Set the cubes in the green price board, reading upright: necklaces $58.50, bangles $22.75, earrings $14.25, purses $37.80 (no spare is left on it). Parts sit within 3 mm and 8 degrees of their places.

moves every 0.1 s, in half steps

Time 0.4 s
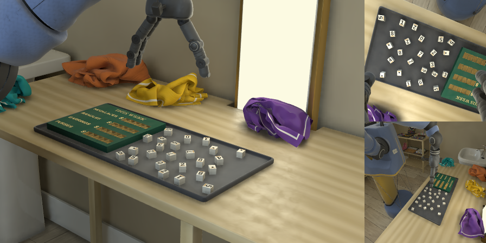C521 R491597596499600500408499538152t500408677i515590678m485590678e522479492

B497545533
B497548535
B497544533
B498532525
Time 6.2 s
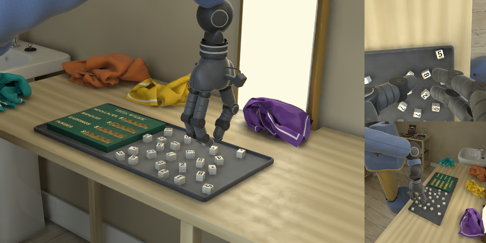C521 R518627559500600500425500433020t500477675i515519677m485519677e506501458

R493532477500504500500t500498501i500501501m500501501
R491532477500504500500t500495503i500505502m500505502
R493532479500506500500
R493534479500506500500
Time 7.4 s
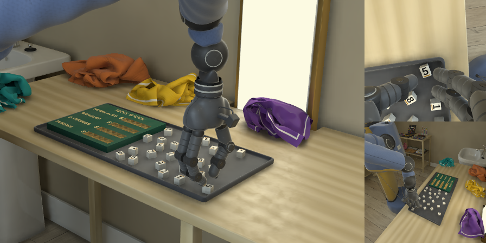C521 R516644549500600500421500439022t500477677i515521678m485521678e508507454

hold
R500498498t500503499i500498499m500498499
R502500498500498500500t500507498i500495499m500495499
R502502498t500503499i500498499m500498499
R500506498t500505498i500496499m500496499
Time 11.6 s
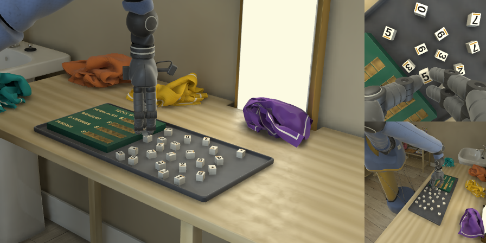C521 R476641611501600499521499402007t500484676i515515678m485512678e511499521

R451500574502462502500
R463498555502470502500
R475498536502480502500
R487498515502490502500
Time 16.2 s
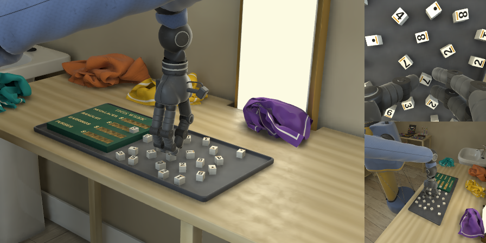C521 R498644588500600500447500415018t500479677i515520679m485520678e521518491

R500504498t500496500
R500506498502500502500
R498512498
R498516498500500500500
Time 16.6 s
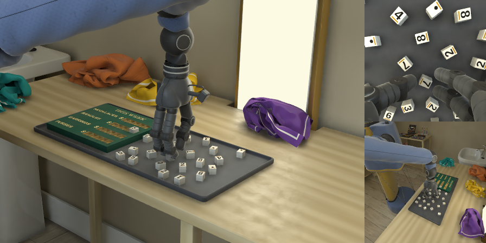C521 R498646588499600501447500416026t500475677i515524679m485523679e522520490

R498514498
R498508498
R498502498
hold
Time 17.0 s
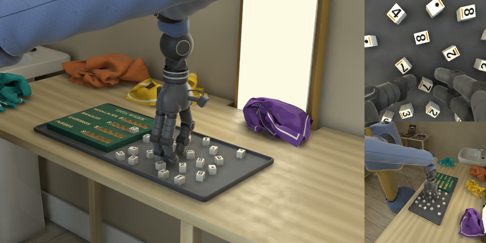C521 R498649588500600500447500415026t500475677i515524679m485524679e522520491

hold
Rt500505500i500494500m500495500
Rt500506500m500494500
Rt500506500i500493500m500494500
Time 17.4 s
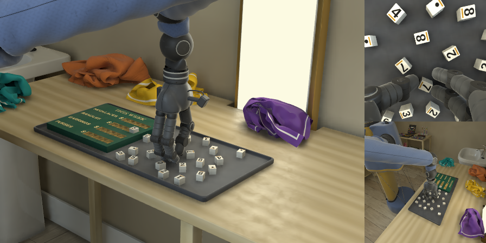C521 R498649588500600500447500415019t500478677i515520679m485520679e522520491

Rt500506499i500495499m500494499
Rt500503499m500497499
hold
Rt500503499i500498499m500496499
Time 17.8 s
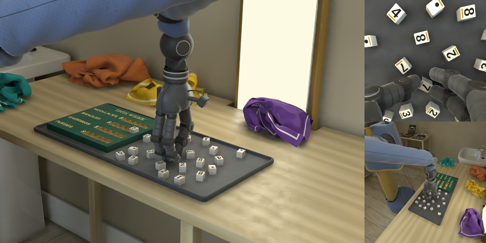C521 R498649588500600500447500415013t500481677i515515678m485518678e522520491

R498494498
R498488498
R498480498
R496472501500502500500
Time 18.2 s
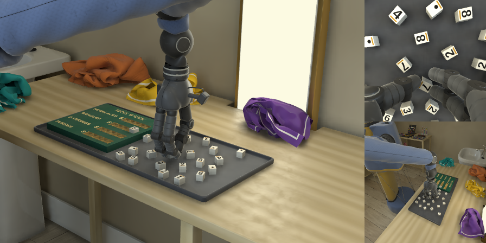C521 R498647588500600500447500415012t500482677i515514677m485518679e522520490

R492466508500516500500
R483466516500534500500
R477474524500554500500
R470482531500568498500
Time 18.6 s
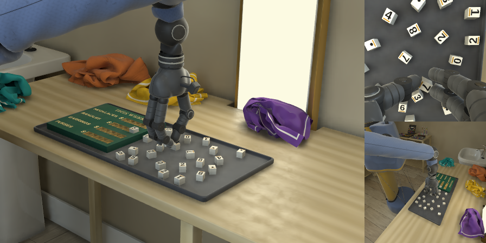C521 R495641592500600500423500436012t500482677i515514677m485518679e521515493

R467490534500578500500
R465492536500582500500
R467494534500582500500
R467496536502582500500
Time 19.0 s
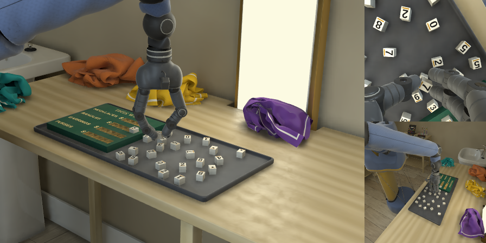C521 R488640600501600499400501491012t500482677i515514677m485518679e519510505

R467498536502584502500e499504541
R465496536502584502500e499504541
R465496536500584502500e495500544
R463496537500584500500e494498546
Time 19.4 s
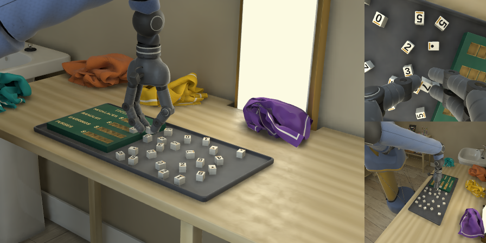C521 R481640608500600499415500552012t500482677i515514677m485518679e517508515

R464496539502586500500
R464496539502586500500
R465498536502588502500
R465498536502588502500
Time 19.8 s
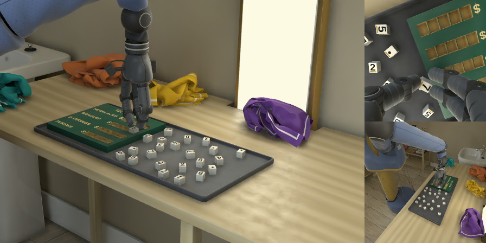C521 R473640617500600500464500593012t500482677i515514677m485518679e514506527

R465498536500584502500
R467500534500576502500e495510542
R470502529502568500500e498514535
R478502519502552500500
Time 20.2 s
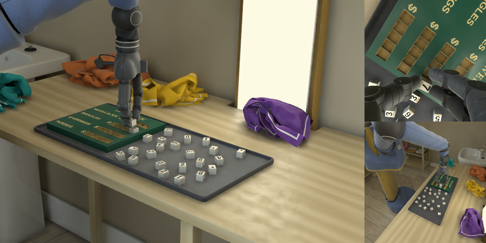C521 R467641624500600500517500598012t500482677i515514677m485518679e512506537

R485502514500534500500
R492498508500518500500
R496498501502506502500
hold
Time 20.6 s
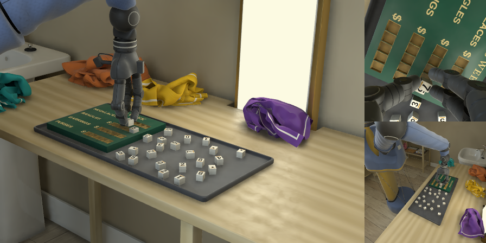C521 R465641626500600500529500596012t500482677i515514677m485518679e511507539

hold
R496502501500494498500
R497510503500492498500
R496512501500494498500
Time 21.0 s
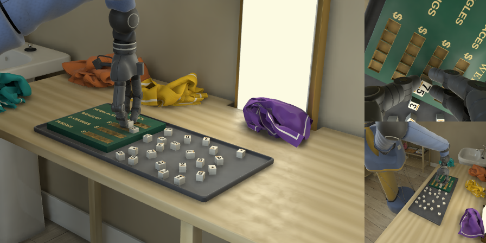C521 R465643626500600500526500597012t500482677i515514677m485518679e511507540

R498512498
R498508498
R500506498
hold
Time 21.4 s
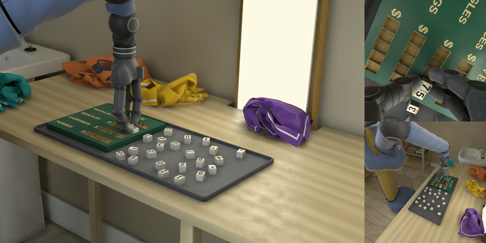C521 R465645626501600500525500597011t500482676i515514677m485518679e511508541

hold
Rt500501500m500497499
Rm500499500
R498498498t500499500i500501500m500501500
Rt500498500i500503500m500502500
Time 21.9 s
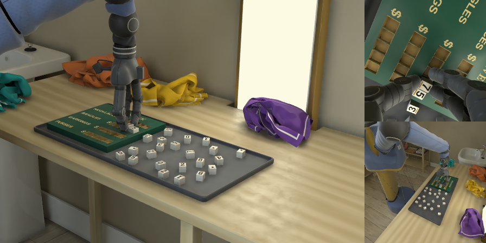C521 R465645626501600500525500597012t500481677i515514677m485518679e511508541

Rt500496500i500504500m500504500
Rt500496500i500504500
Ri500504500
Rt500499500
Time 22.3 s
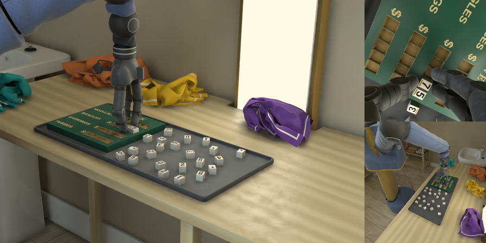C521 R465645626501600500525500597020t500478677i515518677m485522679e511508541

Ri500503501
R498492498m500500499
R498486498
R498478498
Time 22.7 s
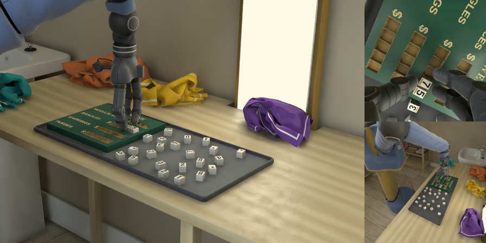C521 R465644626501600500525500597022t500477677i515521678m485522678e511508541

R500474500500502500500
R518478500500506500500
R541486501500514500500
R566496502500522500500
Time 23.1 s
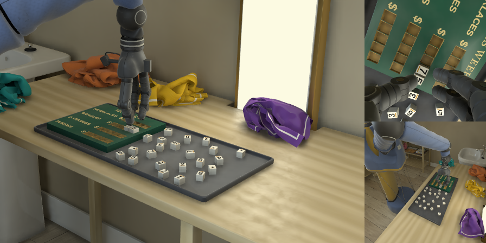C521 R472640626500600500532500595022t500477677i515521678m485522678e512507537

R584500502500528500500e522528469
R588506501500530500500e524532468
R582510502500528500500e520530477
R562510503500522498500
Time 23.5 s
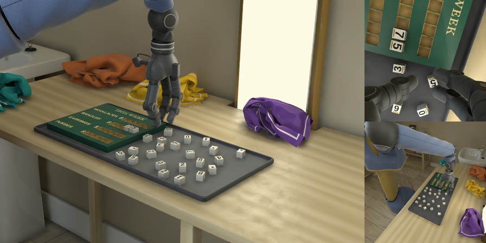C521 R490643627499600500551501586022t500477677i515521678m485522678e516512530

R543508501500516498500
R520504500502508498500
hold
R498496498
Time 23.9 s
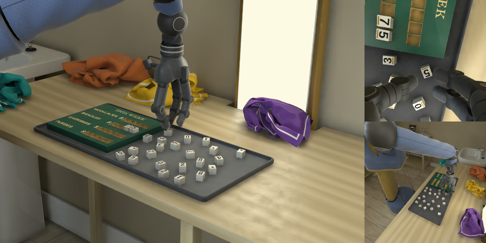C521 R495644627500600500556500583022t500477677i515521678m485522678e517514529

hold
hold
R498504500
R496510501498500498500
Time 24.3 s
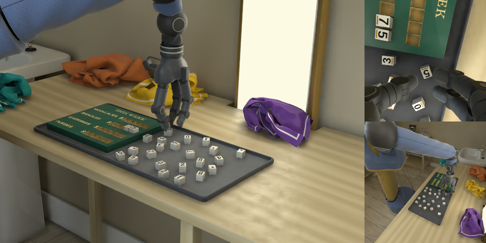C521 R495645627500600500556500583022t500477677i515521678m485522678e517514529

R496516501
R498516500
R500514498
R498508498
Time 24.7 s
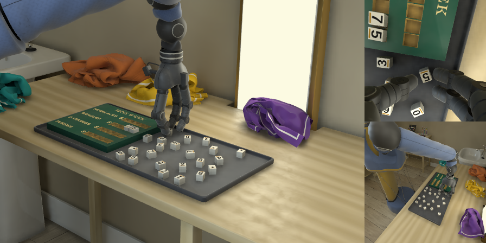C521 R495649628501600499556500583022t500477677i515521678m485522678e517515532

hold
hold
hold
Rt500506500i500495500m500495500
hold
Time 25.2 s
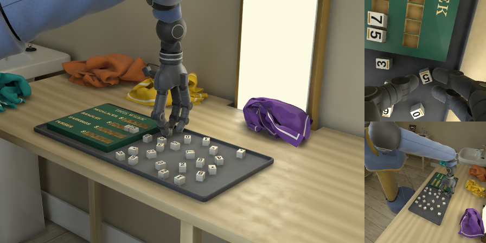C521 R495649628501600499556500583017t500480677i515519678m485520678e517515532

Ri500495500m500495500
Rt500505500i500495500m500495500
Ri500495500m500495500
Rt500502499i500499499m500500499
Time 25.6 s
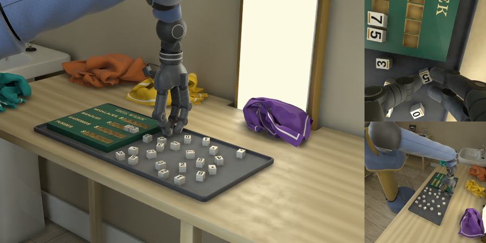C521 R495649628500600499556500583009t500484677i515516679m485514678e517515532

Rt500502498i500498498m500500499
hold
R498496498t500504499i500496499m500498500
R498492498
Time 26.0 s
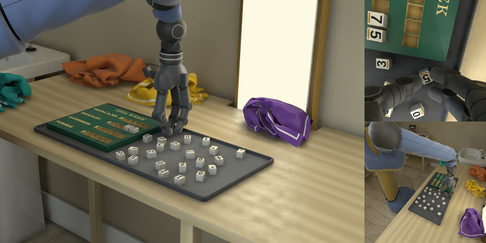C521 R495649628500600499556500583008t500485676i515516678m485514677e517515532

R498484498
R498474498
R490468502500490500500
R479466507500470500500
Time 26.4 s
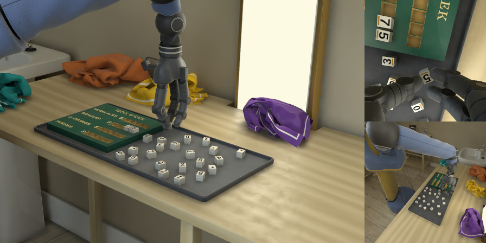C521 R494644628500600500551500586007t500485677i515516678m485513677e517513531

R464470514500446500500
R447476520500422500500e480476531
R441488521500412500500
R443496521500412500500
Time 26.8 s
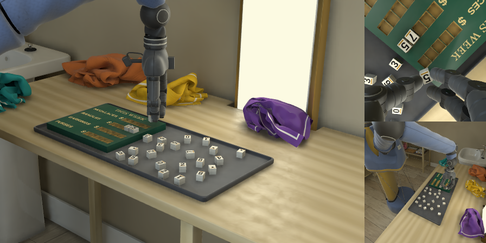C521 R483641632501600500495500600007t500485677i515516678m485513677e512507537

R453500519500424502500
R464502512500442502500
R477500507500464500500
R488498503
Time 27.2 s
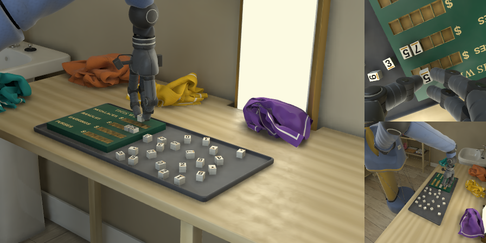C521 R477641635500600500460500591007t500485677i515516678m485513677e508503543

hold
hold
hold
R496502499500502502500
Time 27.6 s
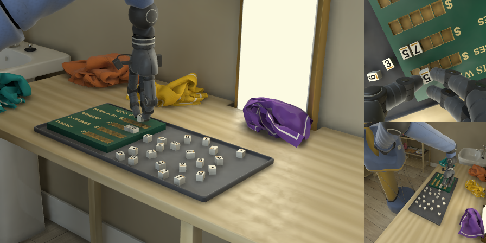C521 R476641635500600500459500591007t500485677i515516678m485513677e508503544

R495508497502506502500
R497510497
R498510498
R498510498
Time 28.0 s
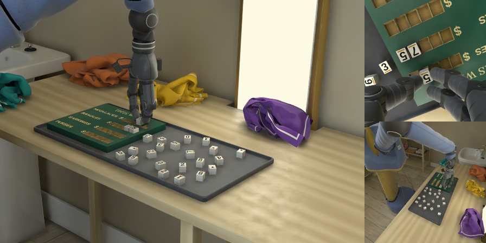C521 R476644635500600501461499592007t500485677i515516678m485513677e509504544

R498508498
hold
hold
hold
hold
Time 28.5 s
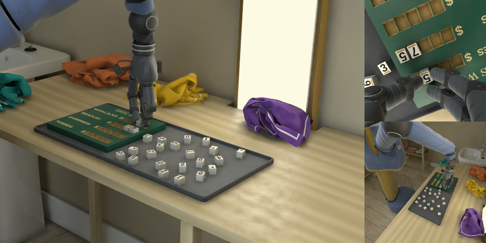C521 R476645635500600501461499592007t500485677i515516678m485513677e509505544

Rt500501500i500496499
Ri500499500
Rt500499500i500501500m500501500
Rt500498500i500503500m500503500
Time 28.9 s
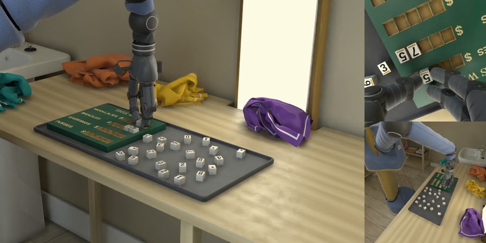C521 R476645635500600501461499592009t500484677i515517679m485513677e509505544

Rt500497500i500504500m500504500
Rt500497500
Rt500497500i500501500m500503501
hold
Ri500499499
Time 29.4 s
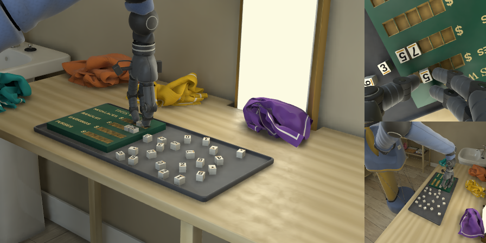C521 R476645635500600501461499592016t500480677i515520679m485518678e509505544

R498492498m500501500
R498486498m500501500
R498478498m500501500
R501474496
